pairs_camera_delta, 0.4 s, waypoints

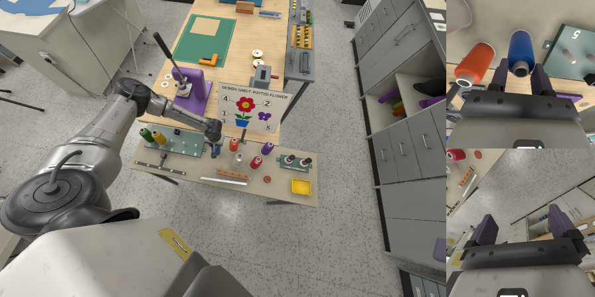R 411 201 234, 0 36 93, 77 59 -23, 94. L -43 -25 837, 0 36 93, -98 -19 7, 43. Base. Head 39 69. Camera 894, 0 -36 -93

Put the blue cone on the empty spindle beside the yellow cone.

R: position x=+0 y=+0 z=+0 | L: position x=+0 y=+0 z=+0 grip=-5 | base forward=+0 left=+0 turn_left=+0.0
